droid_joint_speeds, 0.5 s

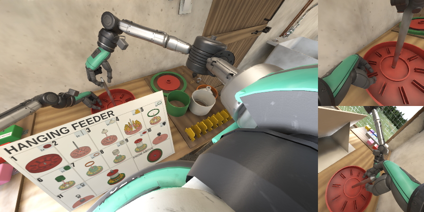R joints 82 29 -73 73 109 -75 -55, 528 -36 196, -1 3 -100, -9 100 3, 22, tips 15 29 124, 23 66 125, 6 65 125, -10 40 66, -22 40 59. L joints 73 34 -92 72 100 -34 6, 568 46 28, -22 -36 -91, -87 48 2, 5, tips 15 -32 124, 16 -61 125, 6 -44 74, -10 -40 66, -22 -39 60. Torso joints 320. Base. Head -31 50. Camera 89 -41 518, 50 -33 -80, -52 -85 3

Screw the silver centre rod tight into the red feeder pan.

[0.08, -0.41, 0.03, -0.68, 0.10, -0.63, -0.94, 0.77, 0.000, 0.000, 0.000, 0.000, 0.000, 0.000, 0.000, 0.000, 0.000, 0.000, 0.000, 0.000, -0.001, -0.002, 0.000, 0.00, 0.00, 0.00, 0.00, 0.00, 0.00, 0.01, 0.94, 0.000, 0.000, 0.000, 0.000, 0.000, 0.000, 0.000, 0.000, 0.000, 0.000, 0.000, 0.000, 0.000, 0.000, 0.000, 0.000, 0.000, 0.000, 0.000, 0.00, 0.00]
